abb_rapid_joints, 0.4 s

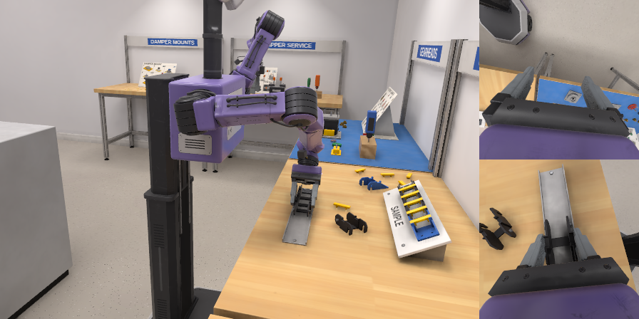R joints 101 3 58 99 56 123 139, 382 -90 42, -2 -66 -75, -100 3 0, 55. L joints 154 6 -102 110 53 -85 -88, 78 613 305, 0 0 -100, 0 100 0, 94. Torso joints 740. Base. Camera 425 -1237 537, -21 93 -30, 97 22 2
T_ROB_R: MoveAbsJ [100.6,3.4,58.1,98.8,55.6,123.2,139.1], vmax, fine, tool0;
T_ROB_R: g_MoveTo 55.0;
T_ROB_L: MoveAbsJ [153.8,6.3,-101.7,110.2,53.2,-85.1,-88.0], vmax, fine, tool0;
T_ROB_L: g_MoveTo 94.0;
Set_torso [740.4];
Set_base [0.0,0.0,0.0];

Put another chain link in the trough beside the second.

T_ROB_R: MoveAbsJ [99.5,3.2,57.8,98.1,55.2,122.5,139.5], vmax, fine, tool0;
T_ROB_R: g_MoveTo 44.9;
T_ROB_L: MoveAbsJ [153.7,6.3,-101.6,110.1,53.2,-85.2,-88.0], vmax, fine, tool0;
